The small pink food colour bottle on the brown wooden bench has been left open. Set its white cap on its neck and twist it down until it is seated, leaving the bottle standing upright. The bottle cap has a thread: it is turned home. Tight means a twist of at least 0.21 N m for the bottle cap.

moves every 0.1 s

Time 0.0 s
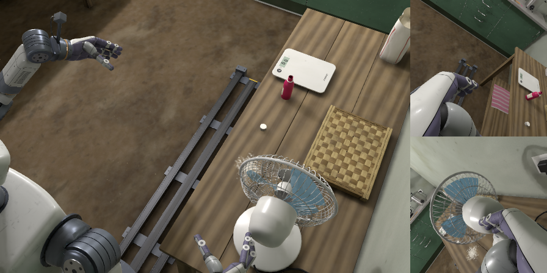C557 R511723322490526596599515506096t515488623i521606624m504606625r487607622l472604602e451776251 L431721463586547481497467405096t515512623i521394624m504394625r487393622l472396602e331751440

hold
R500498500 L500498500
R500493500e500493500 L500493500e500493500
R500486500e499485500 L500485500e500485500
R500478500e500478500 L500478500e500478500
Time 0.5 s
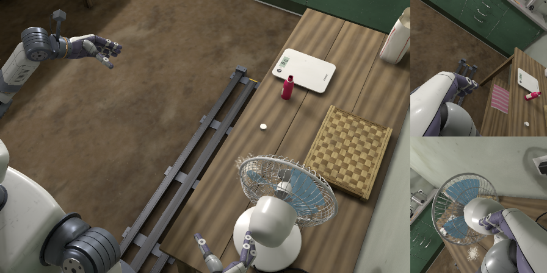C557 R511720322490526596599515506096t515488623i521606624m504606625r487607622l472604602e451774251 L432718463586547481497467406096t515512623i521394624m504394625r487393622l472396602e332748440

R500473500e503474498 L500473500e501475501
R500471500e505473498 L500471500e502473502
R500474500e502475499 L500474500e501475501
R500477500e500477500 L500477500e500477500
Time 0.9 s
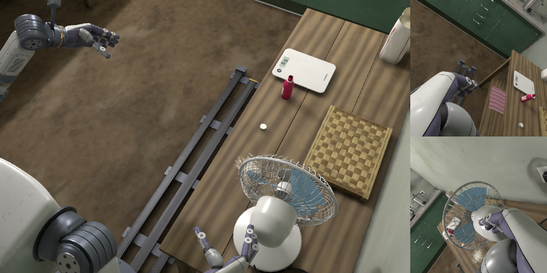C557 R511709322490526596599515506096t515488623i521606624m504606625r487607622l472604602e453764250 L432707463586547481497467405096t515512623i521394624m504394625r487393622l472396602e332738441

R500478500e499478501 L500479500e500478500
R500477500e500477500 L500476500e500477500
R500477500e500477500 L500477500e500477500
R500477500e500477500 L500477500e500477500
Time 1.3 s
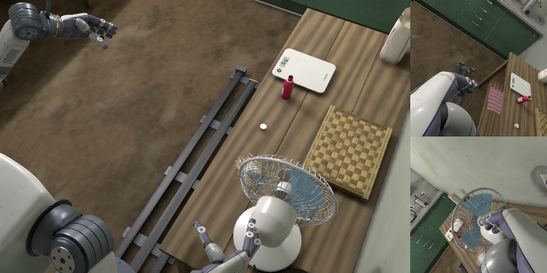C557 R511700322490526596599515506096t515488623i521606624m504606625r487607622l472604602e452755250 L432699463586547481497467405096t515512623i521394624m504394625r487393622l472396602e332729441

R500478500e499478501 L500478500e499478500
R500477500e499477501 L500477500e499477500
R500479500e497478501 L500479500e499478499
R500483500e494480503 L500483500e497481498
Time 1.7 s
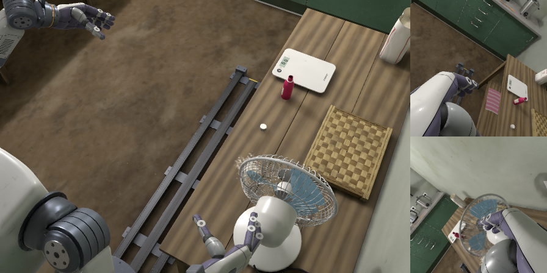C557 R511692322490526596599515506096t515488623i521606624m504606625r487607622l472604602e452746250 L432690463586547481497467405096t515512623i521394624m504394625r487393622l472396602e332720441

R500490500e495488503 L500490500e498487498
hold
hold
hold
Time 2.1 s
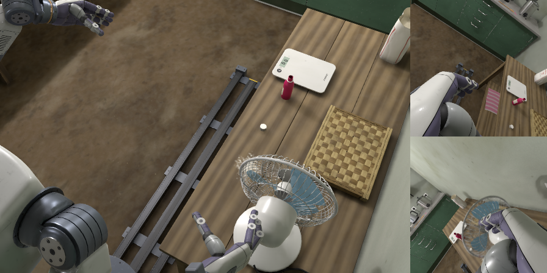C557 R511689321490526596599515506096t515488623i521606624m504606625r487607622l472604602e451743251 L431688463586547481497467405096t515512623i521394624m504394625r487393622l472396602e331717440

R500499500
hold
hold
B501500498
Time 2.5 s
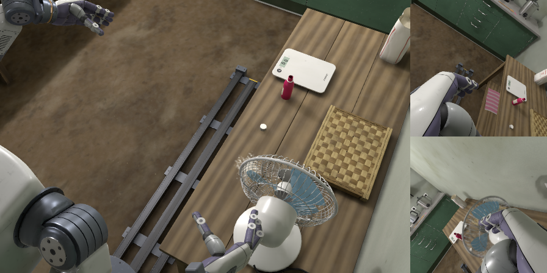C557 R511689321490526596599515506096t515488623i521606624m504606625r487607622l472604602e451743251 L432687463586547481497467405096t515512623i521394624m504394625r487393622l472396602e331717440

B502500496
B504500492
B506500489
B508500485
